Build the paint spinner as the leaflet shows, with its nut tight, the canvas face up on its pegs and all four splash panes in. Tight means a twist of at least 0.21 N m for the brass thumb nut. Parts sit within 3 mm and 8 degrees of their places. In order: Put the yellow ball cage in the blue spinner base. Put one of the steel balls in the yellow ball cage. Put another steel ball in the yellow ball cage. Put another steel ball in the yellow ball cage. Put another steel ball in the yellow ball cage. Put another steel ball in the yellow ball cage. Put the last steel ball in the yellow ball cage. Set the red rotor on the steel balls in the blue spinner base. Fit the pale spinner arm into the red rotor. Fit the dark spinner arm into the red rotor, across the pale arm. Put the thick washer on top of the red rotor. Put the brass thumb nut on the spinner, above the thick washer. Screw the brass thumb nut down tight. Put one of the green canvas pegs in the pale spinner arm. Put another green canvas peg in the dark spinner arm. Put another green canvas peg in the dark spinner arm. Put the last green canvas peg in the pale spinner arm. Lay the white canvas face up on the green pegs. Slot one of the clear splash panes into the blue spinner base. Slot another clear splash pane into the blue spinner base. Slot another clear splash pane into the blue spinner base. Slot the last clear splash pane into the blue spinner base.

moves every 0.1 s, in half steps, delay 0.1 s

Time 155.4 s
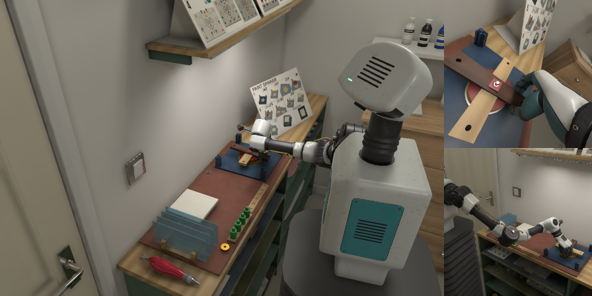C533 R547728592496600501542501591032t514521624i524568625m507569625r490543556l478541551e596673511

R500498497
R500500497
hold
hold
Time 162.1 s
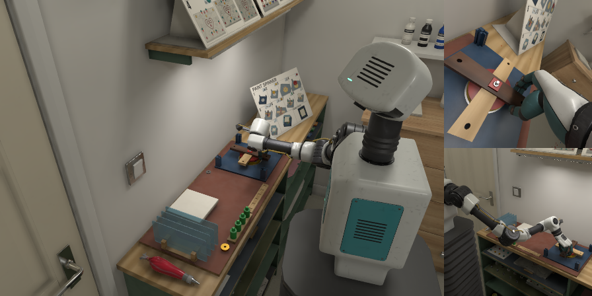C533 R547727592500600499543501590032t515521624i524569625m507569625r490543556l478541551e594674511

R500496497500500500500
R500500497501500502500
hold
hold
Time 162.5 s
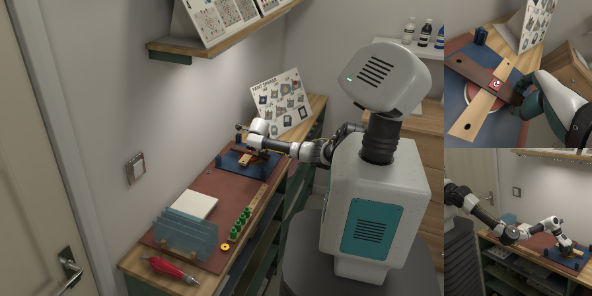C533 R547727592501600499543501590032t515521625i524569625m507569625r490543556l478541551e593674511

R499496498
hold
R498496497499500496500
R500496497
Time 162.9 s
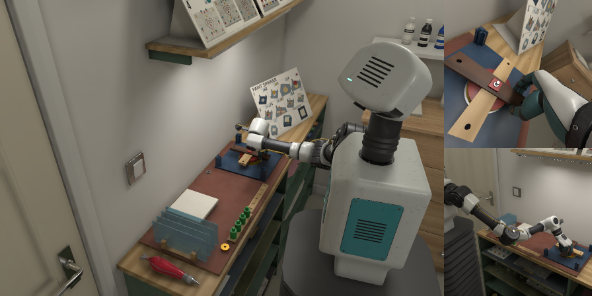C533 R547727592501600499543501590032t515521625i524569625m507569625r490543556l478541551e593674511

hold
R500500497499500498500
R500500497498500497500
R499500498499500496500
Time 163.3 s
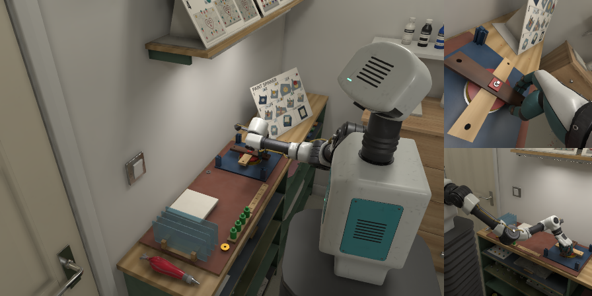C533 R547727592503600498543501590032t515521625i524569625m507569625r490543556l478541551e592674511

R499500498499500496500
R498502497498500494500
hold
R500500497
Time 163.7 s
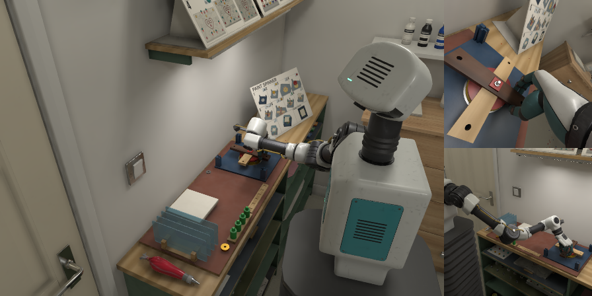C533 R547727592506600496543501590032t515521624i524569625m507569625r490543556l478541551e588675510

hold
hold
R500498497
R499496498499500496500
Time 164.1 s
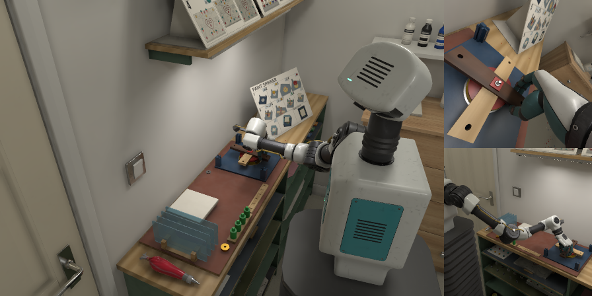C533 R547728592506600496543501590032t515521624i524569625m507569625r490543556l478541551e588675510

R499494498498500491500
R498494497497500490500
R498494497496500488500t504529491i499486496m498487495
R497494500497500487500
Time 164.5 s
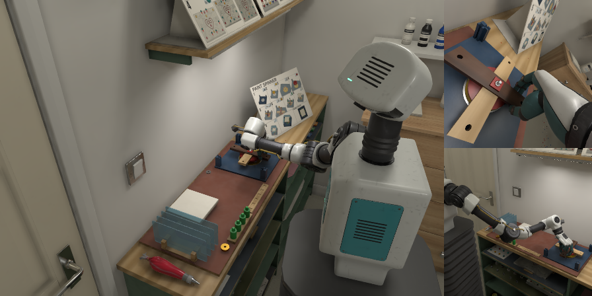C533 R547727592511599495543500590032t515521624i524568625m507569625r490543556l478541551e584675510

R496494498499500488500
R496494498497500490500
R496492498497500490500
hold
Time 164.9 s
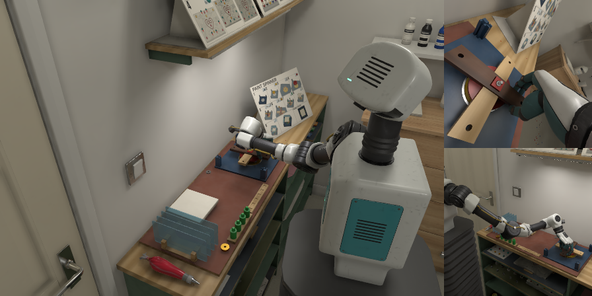C533 R547726592519598492543499590032t515521624i525568625m505569625r490543556l478541551e577675509

R499494498500500497500
hold
hold
hold
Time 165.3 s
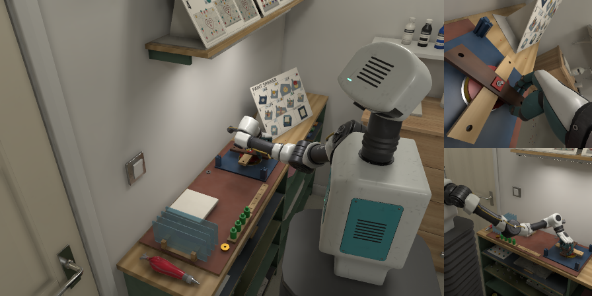C533 R547726592522597491543499590032t515522624i525568625m505569625r490543556l478541551e575675509

R500494497
R503494498
R503496500
R502500499
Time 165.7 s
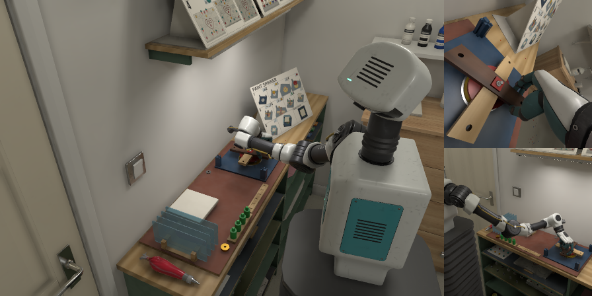C533 R547726592521597492543498590032t515522624i525568625m505569625r490543556l478541551e575675509

hold
hold
hold
R500494497
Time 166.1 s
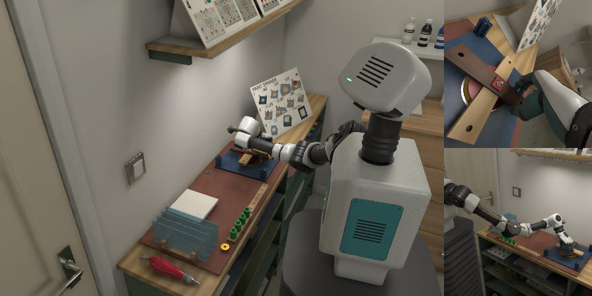C533 R547726592521597492543498590032t515522624i525568625m505569625r490543556l478541551e575675509

R500492497
R499492498502502499500
R497496500
R496496498500502500500
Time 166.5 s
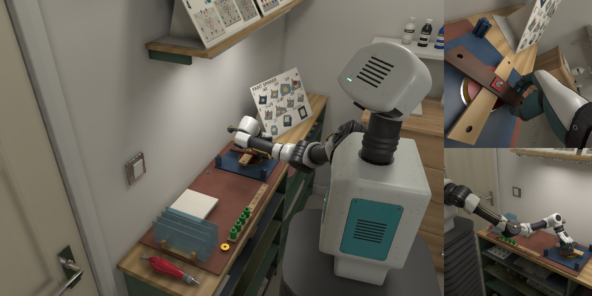C533 R547726593522597492544498590032t514522624i525568625m505569625r490543556l478541551e575675509

hold
hold
hold
R500496497
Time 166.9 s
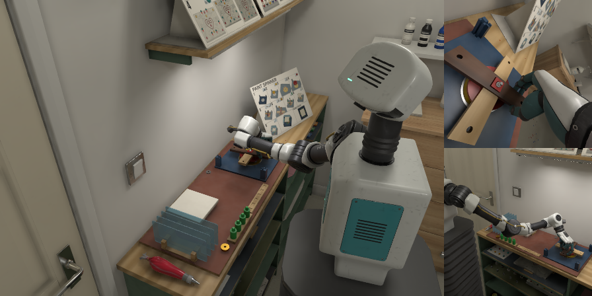C533 R547726593521597491544498590032t514522624i525568625m505569625r490543556l478541551e574674509

R503496495
R503496495500506500500
R503496498499510498500
hold
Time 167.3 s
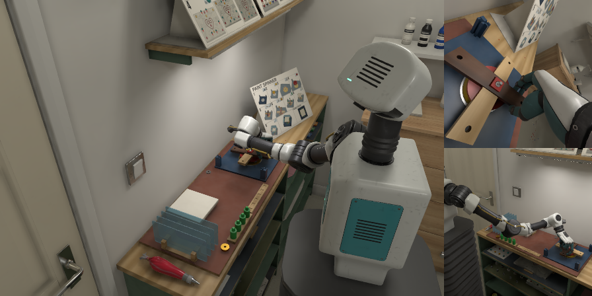C533 R547726592521597491547499588032t515521624i525568625m505569625r490543556l478541551e574674509

R502494496502502499500
hold
hold
hold
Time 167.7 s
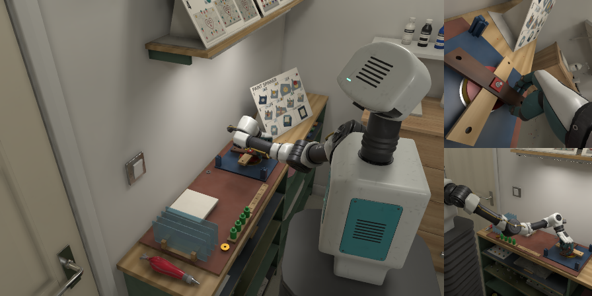C533 R547726592521597491548498588032t515521624i525568625m505569625r490543556l478541551e573674509

hold
Rt505529491i497486496m500488495
R503498498
R503500498
R503502498500500500500
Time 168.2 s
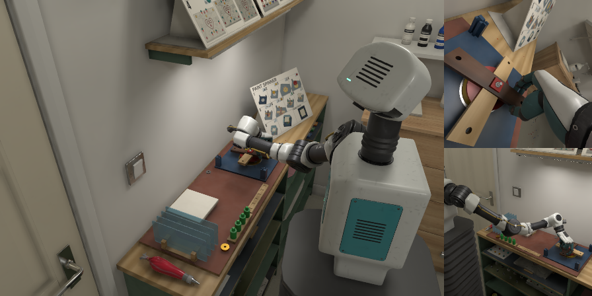C533 R547726592521597491548498588032t515521624i524568625m506569625r490543556l478541551e573674509

R503502498
R503502498500500500500
R502502496
hold
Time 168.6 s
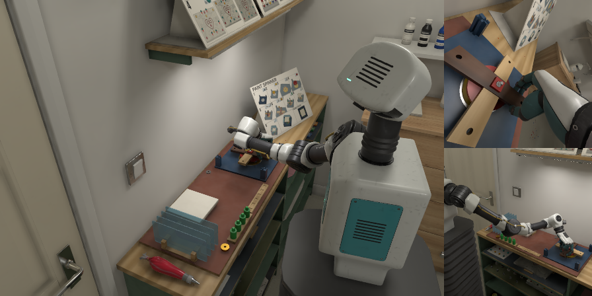C533 R547727592521597491547498588032t515521624i524568625m506569625r490543556l478541551e573674508

hold
hold
R502498499t503515497i499493498m500494498
Rt500499500i500499500m500499500
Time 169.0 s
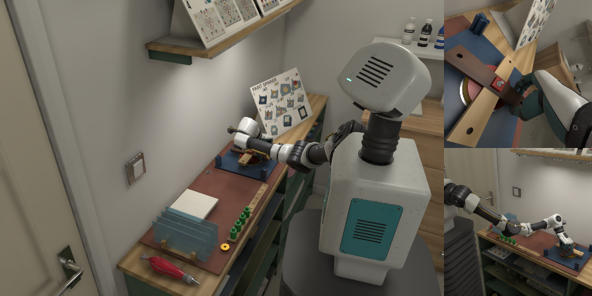C533 R547727592521597491547498588033t515521624i524568625m506569625r490543556l478541551e573674508

Rt500498500i500502500m500502500
Rt500497500i500505500m500504500
Rt501495500i500509500m500508500r500499502l500499501
R501494494t501496500i500507500r500500504l500499504
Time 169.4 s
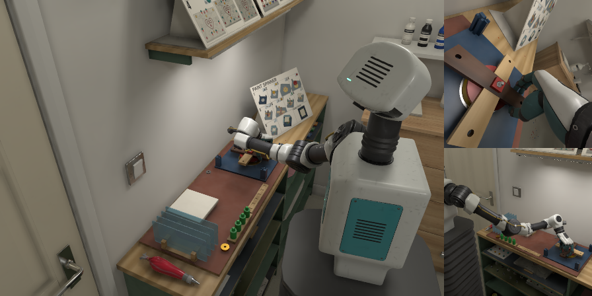C533 R547728593521597491548498588040t514518625i524572625m506572625r490543556l478541551e573674508

Rt500499500r500499503l500499503
Rr500498506l501499505
R500492497m501500500l501499504
R500484497t500501500r500499505l501499504
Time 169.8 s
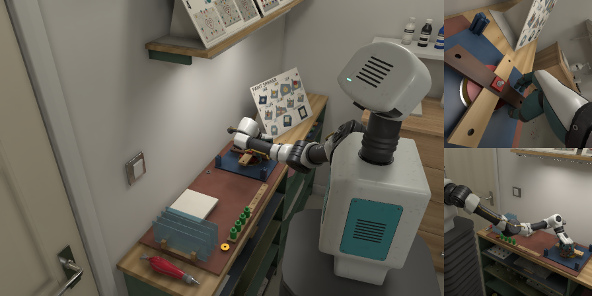C533 R547728592521597491548498588048t515515625i524578625m506578625r490541562l478540556e573674508

R502474496r500500502l500500502
R503470498r500500502
R503474498
hold
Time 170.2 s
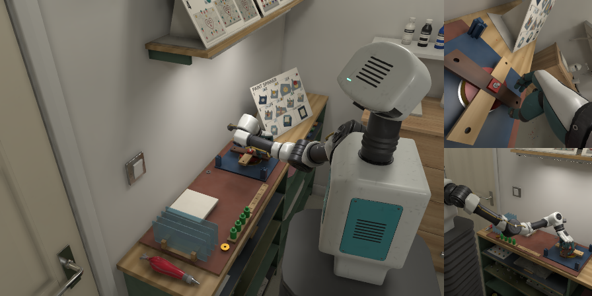C533 R547723592521597491548498588047t515516625i524578625m507578625r490540566l478539559e574674509

hold
hold
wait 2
Rt516507500i500511500m500504501r500500501
Rt542528493i502533495m500520503r500498514l500499506
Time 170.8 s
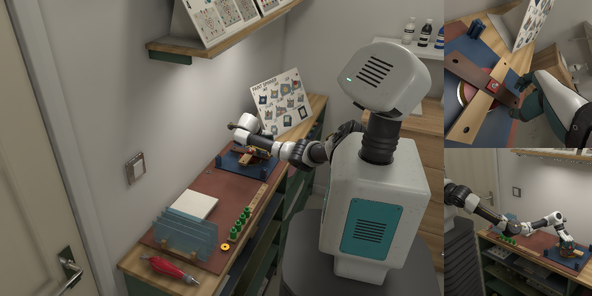C533 R547723592521597491548498588047t515516625i524578625m507578625r490540566l478539559e575674509

Rt551550477i502553481m499544498r496523546l497508530
Rt534563461i502546477m498558484r493575547l487543544
Rt502560456m498546480r492603510l479573524
Rt487538471i500510492r496576483l483568496
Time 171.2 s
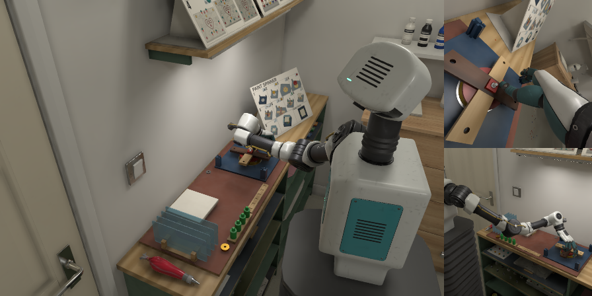C533 R547723592521597490548498588048t571564604i526630609m506624623r486567616l475550594e575674509

Rt492514489i500506494m499510491r500523488l491535485
Rt496501501i500499500m500497502r501501499l498510492
Rt495493510i502491508m500451519r502477514l501494504
Rt487486516i503484513m501403499r505426510l509456513
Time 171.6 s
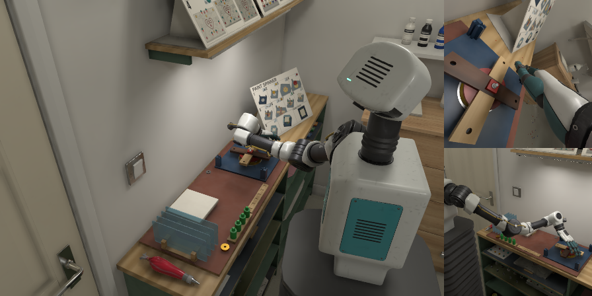C533 R547723592521597491548498588029t562600576i526639602m504647608r483637605l457617591e575674509

Rt478482515i502477514m501408456r507404471l519425490
Rt479485510i501483509m500449443r505433440l518436458
Rt486494502i500492503m500488465l516472456
Rt494498499i500496501m500499489l505497476
